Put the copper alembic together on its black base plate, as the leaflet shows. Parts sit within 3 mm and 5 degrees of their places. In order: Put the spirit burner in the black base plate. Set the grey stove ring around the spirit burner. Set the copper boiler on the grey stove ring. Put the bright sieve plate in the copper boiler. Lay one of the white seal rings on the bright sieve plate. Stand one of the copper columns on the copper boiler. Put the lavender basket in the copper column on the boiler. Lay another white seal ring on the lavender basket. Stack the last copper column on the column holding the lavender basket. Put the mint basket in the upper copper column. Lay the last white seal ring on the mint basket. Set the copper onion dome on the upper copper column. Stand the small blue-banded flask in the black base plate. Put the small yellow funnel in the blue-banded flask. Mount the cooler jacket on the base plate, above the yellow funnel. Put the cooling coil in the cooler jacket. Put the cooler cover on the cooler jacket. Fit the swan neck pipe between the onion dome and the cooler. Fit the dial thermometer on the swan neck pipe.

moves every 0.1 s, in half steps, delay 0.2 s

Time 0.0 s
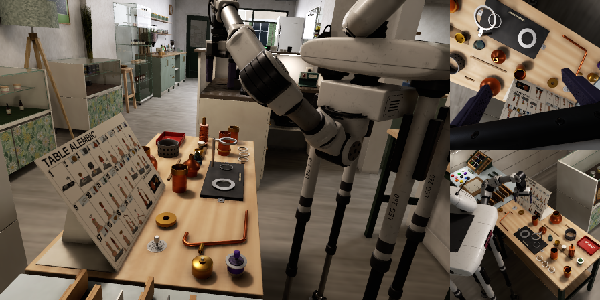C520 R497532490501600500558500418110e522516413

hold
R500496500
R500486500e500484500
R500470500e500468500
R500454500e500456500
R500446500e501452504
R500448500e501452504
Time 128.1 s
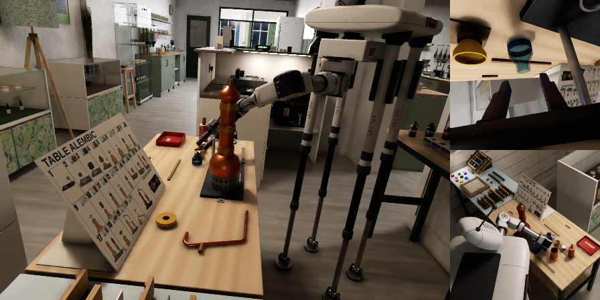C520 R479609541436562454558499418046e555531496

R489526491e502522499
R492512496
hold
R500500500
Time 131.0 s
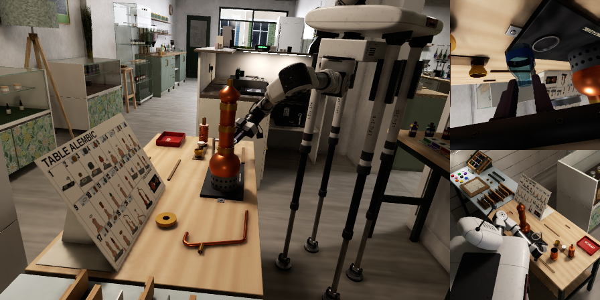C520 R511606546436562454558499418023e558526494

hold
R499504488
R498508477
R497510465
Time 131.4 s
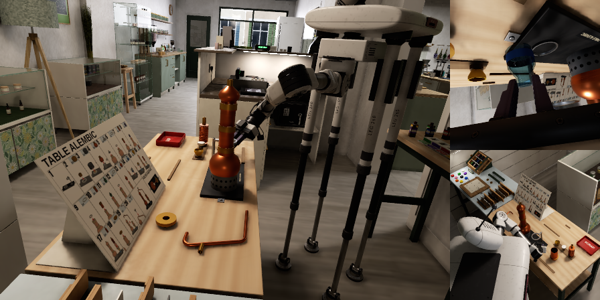C520 R511606545436562454558499418023e559526493

R495508462
R493504460
R495502462
R495500462
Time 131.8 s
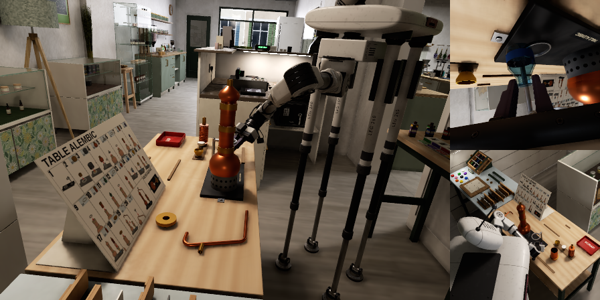C520 R510608538436562454558499418023e564523490

R494500465
R495502469
R496506478
R498510487
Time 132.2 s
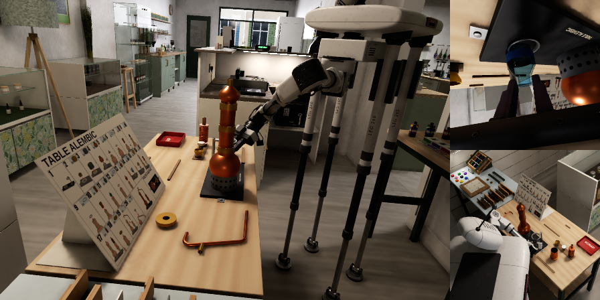C520 R509608531436562454558499418023e569520486

R499512496500500500515
R500508500
hold
R500500500
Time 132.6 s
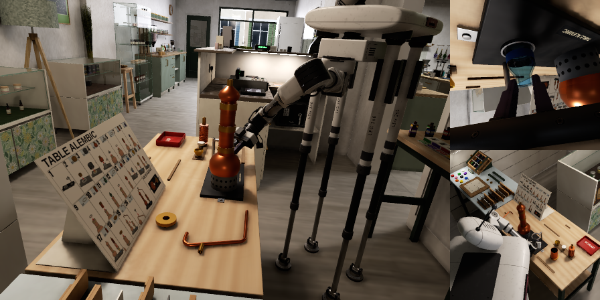C520 R508610529436562454558499418023e570521486

hold
hold
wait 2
R511488509
R524476520
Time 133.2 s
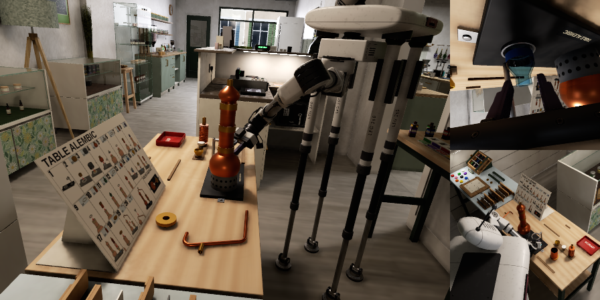C520 R508610529436562454558499418038e570521486

R530468538
R525468551
R512472571
R498476578502500499469e444524538
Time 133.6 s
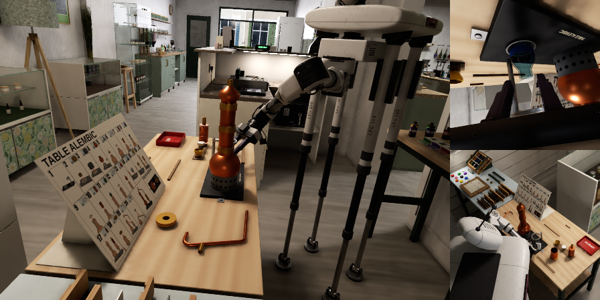C520 R513604536436562454558499418038e568520488

R484468566505500494500e463510527
R472462540509500486500
R459474522515500479500
R450498516520500473500
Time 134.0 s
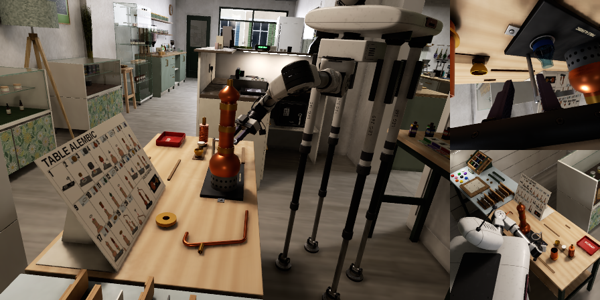C520 R511598548439566456558499418021e560521493

R446514517522500469500
R446516517522500469500
R447516516522500469500
R447514516522500469500
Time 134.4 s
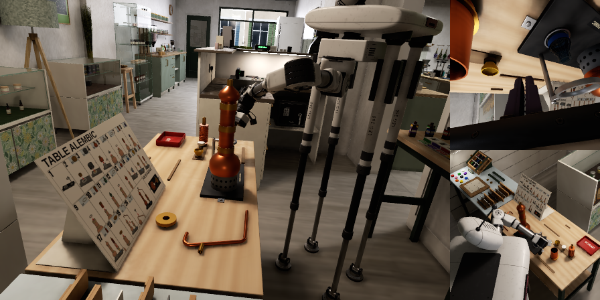C520 R501599552454582466558499419004e561520493

R447514516525500470500
R449514518525500470500
R449512518523500471500
R447512519522502469500
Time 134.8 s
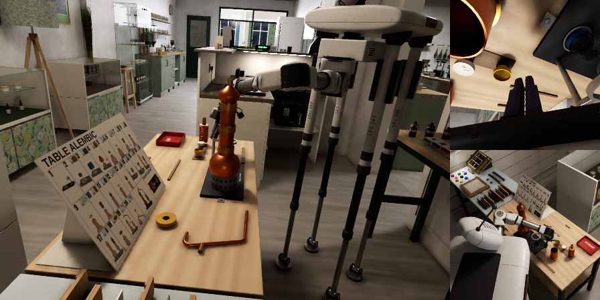C520 R489602556476596482558499419004e557524495

R449512518522502469500
R452514515522500472500
R464522511515500479500
R479530508509500489500
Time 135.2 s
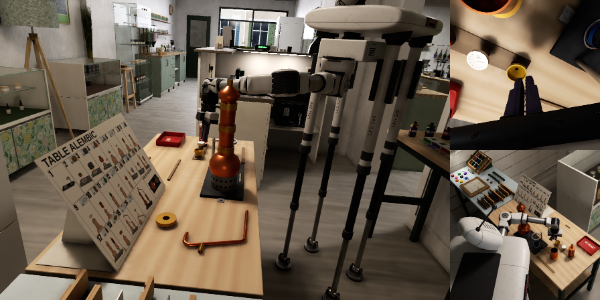C520 R480604559495600495558499418004e550531501

R492522503504500495500
R497510500
hold
hold
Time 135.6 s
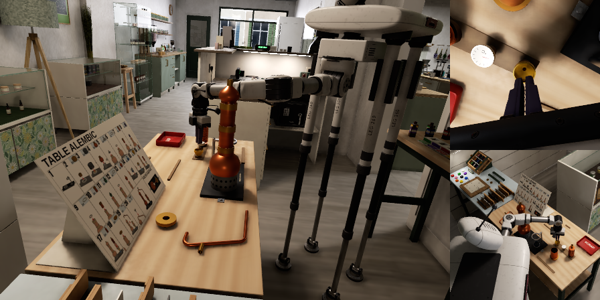C520 R478608560500600500558499418004e548535504

hold
R500510500
R501522502
R500536503
R498540501
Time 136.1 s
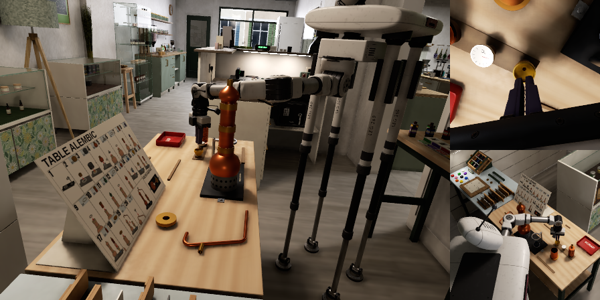C520 R478610560500600499558499418004e547536505

R500536500
R502528499500500500512
R500516500
hold
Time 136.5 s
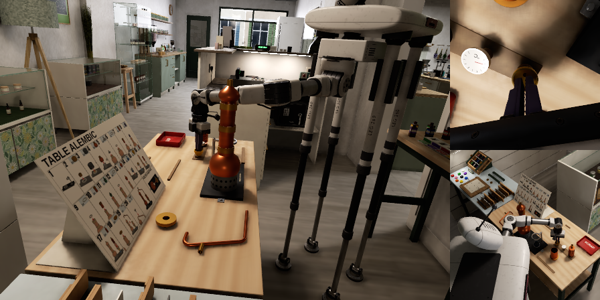C520 R478617561500600499558499418004e547539505

hold
R500500500
hold
hold
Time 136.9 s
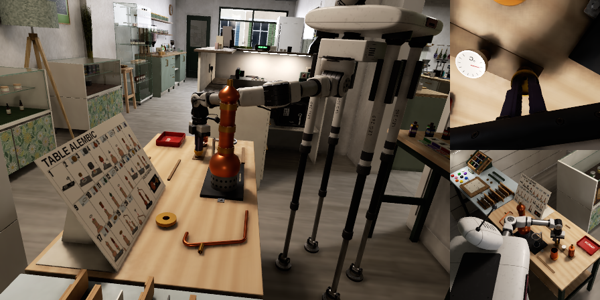C520 R478618561500600499558499418012e547540505

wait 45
R500480500
R502454499e504486495
R505422494500504500500e509468486
R514408485500510500500
R530406470500520500500
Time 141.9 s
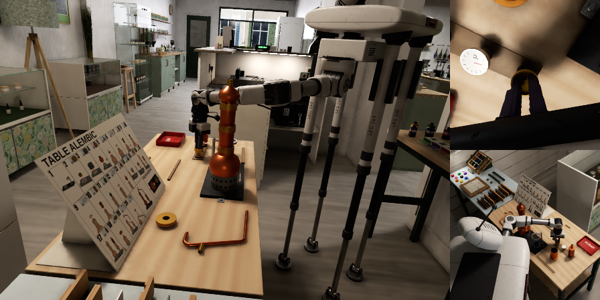C520 R478612561500600499558499418012e548536504

R545408457500528500500
R557428446500534500500
R560440444499538498500
R561448441500540497500
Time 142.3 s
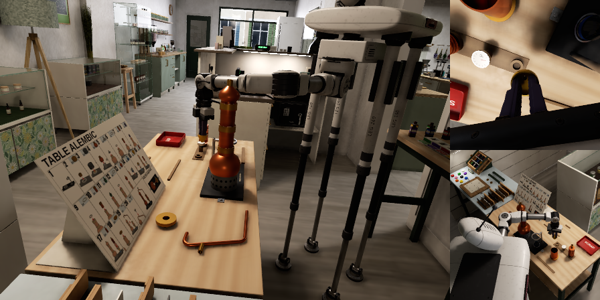C520 R484594554500600500545500411012e557527495

R562448443500540497500
R563448440500538500500
R561450441500538500500
R561468441499538498500
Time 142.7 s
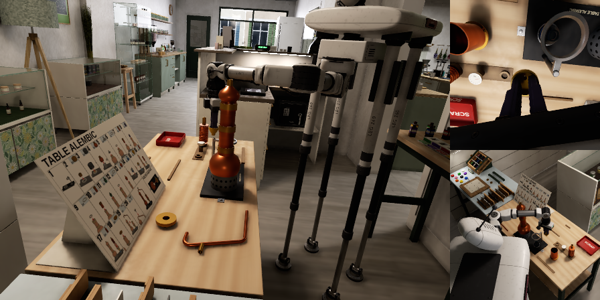C520 R497583542500600500519500402012e571521485

R556490447499534498500
R539518465500522500500
R518534484500510500500
R505530496
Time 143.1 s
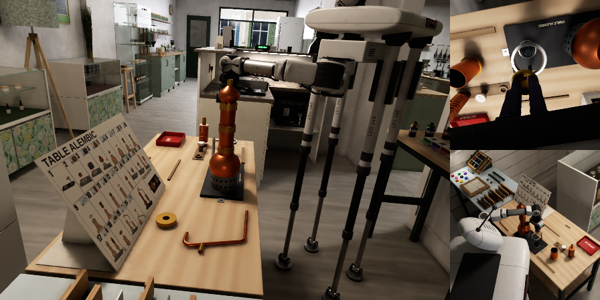C520 R509579530500600500493500400012e584521479

hold
hold
hold
R497506502
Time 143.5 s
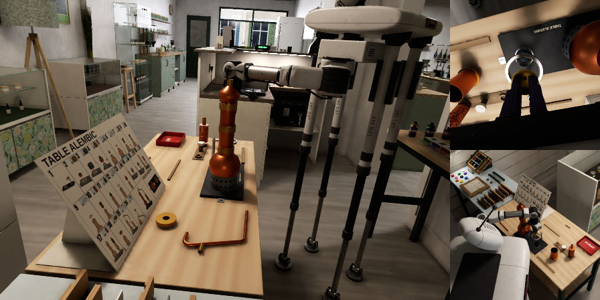C520 R509583530500600500492500400012e584522478

R497514502
R497522502
R498524501
R501532502
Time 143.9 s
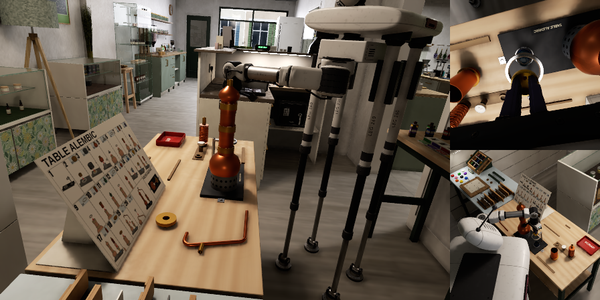C520 R509584530500600499492499400012e584524478

R500540500
R500550500
R500554500
R500554500
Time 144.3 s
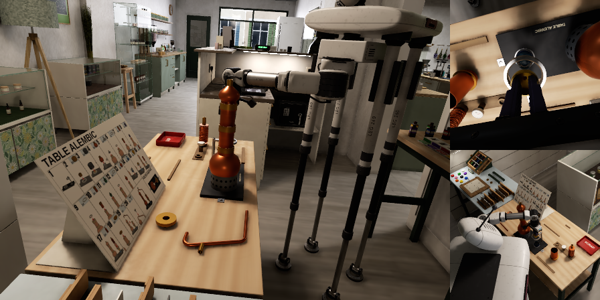C520 R509593530500600500492500400012e583527478

R500546500500502500500
R500536500
R500526500
R500514500
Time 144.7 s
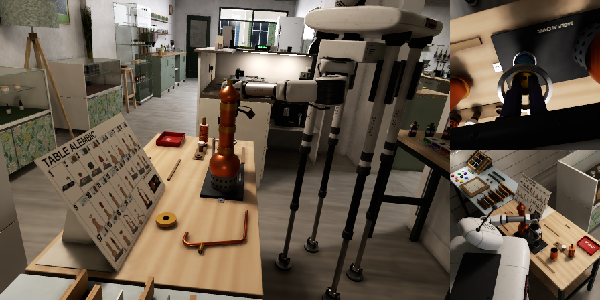C520 R509601530500600500491500400012e582532478

hold
hold
R500500500500500500494
hold
hold
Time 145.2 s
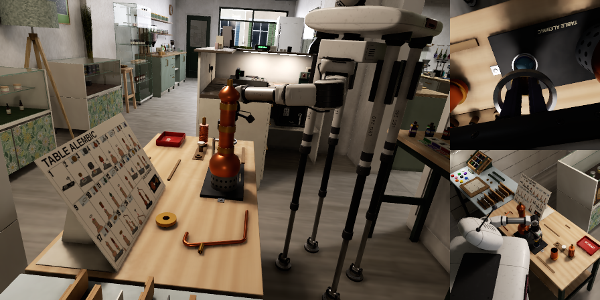C520 R509604530500600500491500400012e582533478

hold
R500500500500500500505
hold
hold
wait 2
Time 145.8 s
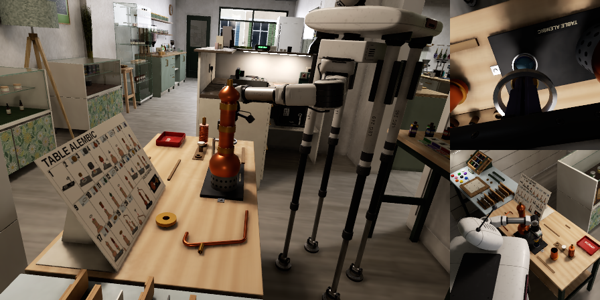C520 R509604530500600500491500400002e582533478

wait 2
R500480500
R500454500
R501422502
R500408510500500500540
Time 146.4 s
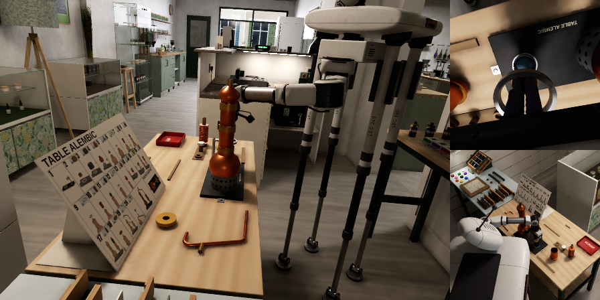C520 R509602530500600500491500400005e583531478

R498426541500500500540
R495458578500500500540e452486522
R492488605500500500540e435500530
R491504613502500499540e425502540
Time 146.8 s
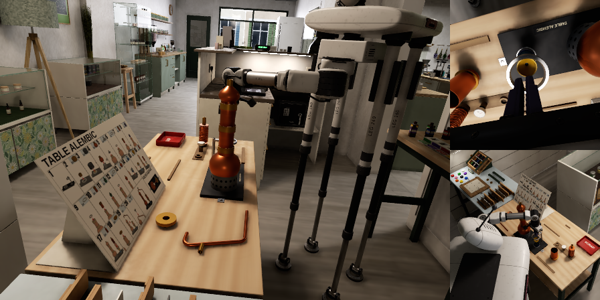C520 R509586535500600500491500400005e579524480

R494512614502500499540
R494512614500500500540
R494512614500500500533
R493514606
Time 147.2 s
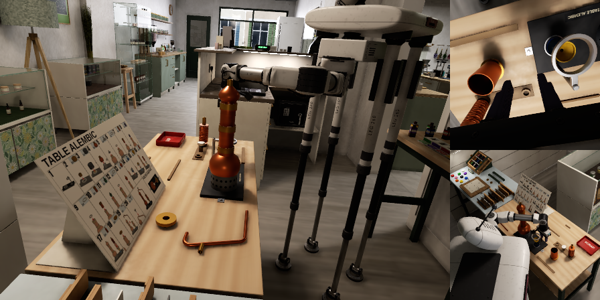C520 R508587558501600500491500400045e564524489

R495522575
R497530544
R499524516
hold
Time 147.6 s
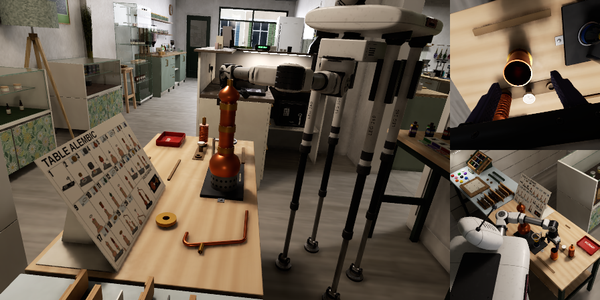C520 R507590576501600499491499400078e553526499

hold
hold
R501514502
R501530502
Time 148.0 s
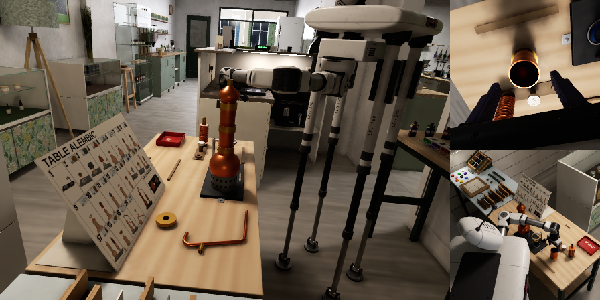C520 R507593577501600500491500400078e553526499

R501544502
R500548500
R500544500
R500536500
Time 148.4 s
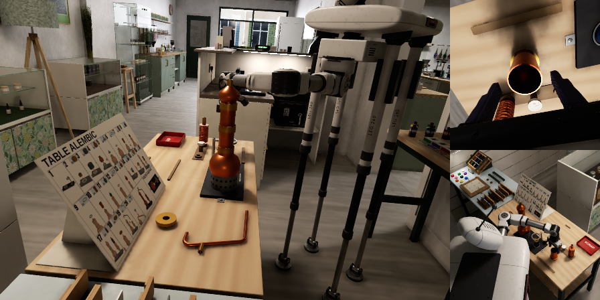C520 R507601577501600500491500400078e552530499

R500520500
hold
hold
R500498500500500500471
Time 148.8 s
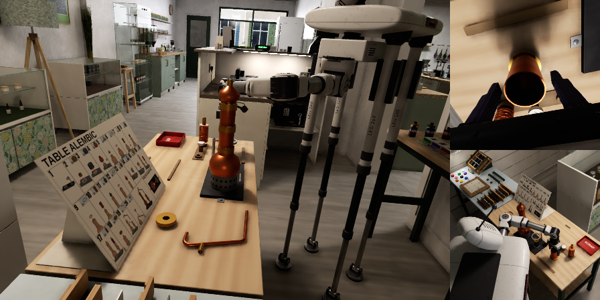C520 R507605577501600500491500400078e552532500

R500500500
hold
hold
hold
hold
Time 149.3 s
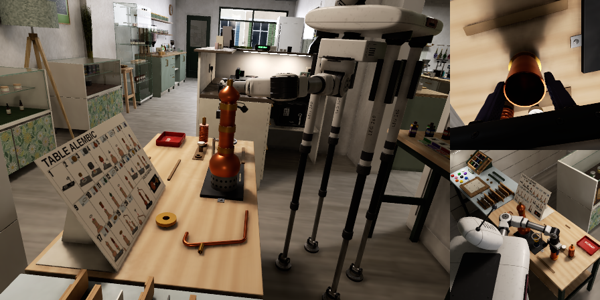C520 R507605577501600499491500400056e552532500

hold
R500500500500500500491
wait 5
R500480500
R500458497
R500426490
R502406479
R502398462
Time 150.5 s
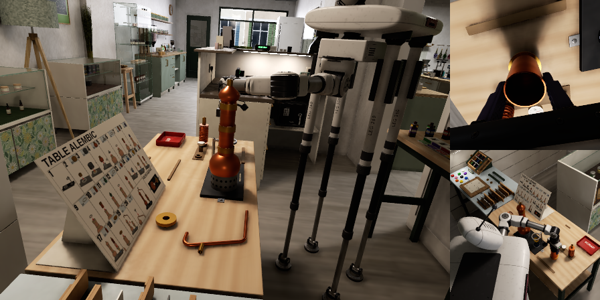C520 R507598577501600499491500400055e553528499

R503406446e541462468
R504418428
R504430418
R505438408
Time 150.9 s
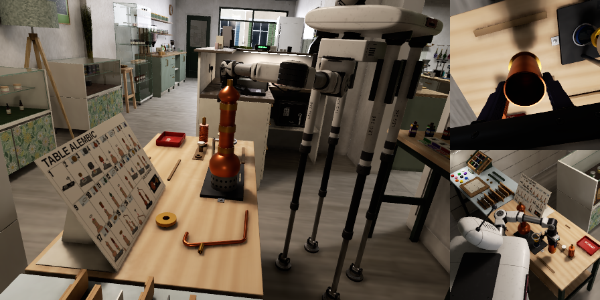C520 R507581569501600500491500400055e560520493

R507444404
R504448400
R505452402
R505470405
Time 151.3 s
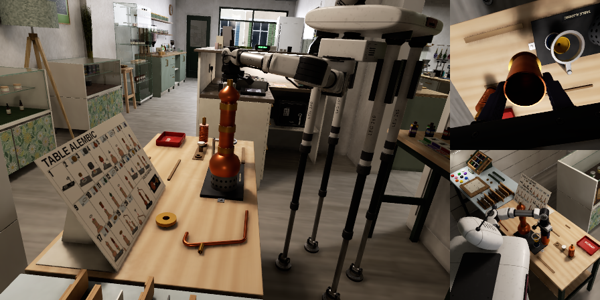C520 R508568550501600500491500400055e573516485

R506492414
R505518442
R500532473
R499526496
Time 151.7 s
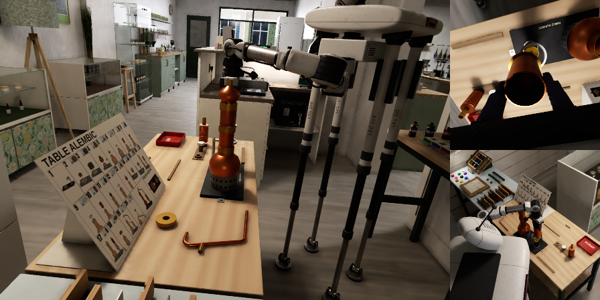C520 R509564532501600500491500400055e583517480

R500510500
hold
hold
hold
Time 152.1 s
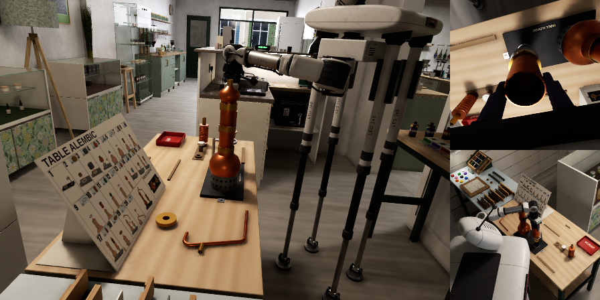C520 R509568530501600500491500400055e583518479

R500506500
R501512502
R501518502
R498520501
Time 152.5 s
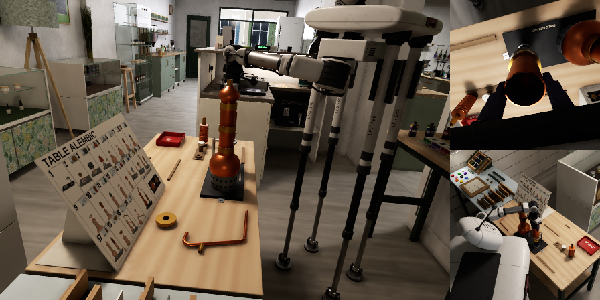C520 R509569530501600500491500400055e583519479

R498522501
R500524500
R502522499
R502520499500500500517
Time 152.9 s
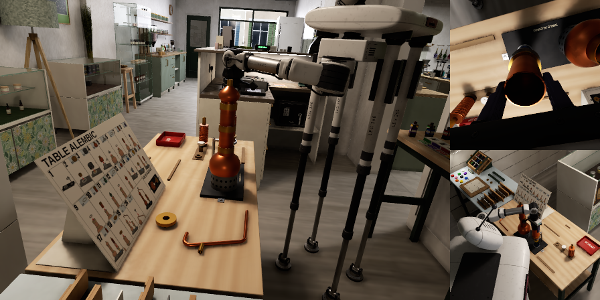C520 R509574531501600500491500400055e583521479

R500512500
hold
hold
hold
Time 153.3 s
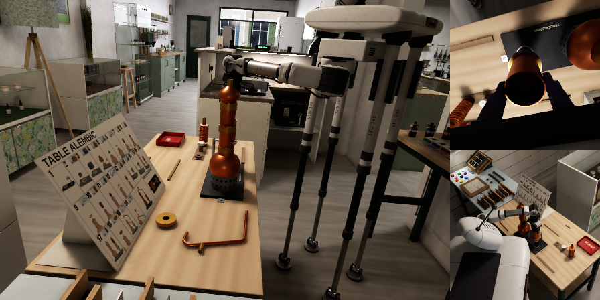C520 R509577530501600500491500400056e583522479

hold
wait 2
R500478500
R498452504500500500468
R493422517
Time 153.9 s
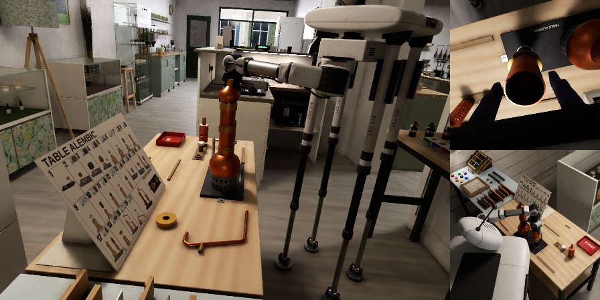C520 R509576530501600500491500400072e583522479

R486414535
R472440567
R459480594
R453510609
